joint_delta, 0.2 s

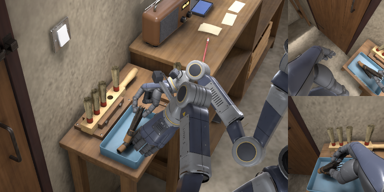R joints -55 45 80 109 -1 -79 3, 552 -123 150, 28 65 -71, 91 -41 0, 19, tips 15 31 124, 25 64 125, 6 65 125, -10 43 56, -22 42 51. L joints 34 97 -71 109 75 -96 136, 472 62 286, 15 -56 -81, -61 -70 37, 96, tips 15 12 123, 21 -106 124, 4 -106 125, -13 -107 122, -28 -104 102. Torso joints 545. Camera 291 884 1264, 17 -69 -71, -97 -24 0

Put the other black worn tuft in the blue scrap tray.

R501487520491537506489485t502527489i497485495m499486494r500500500l500500500
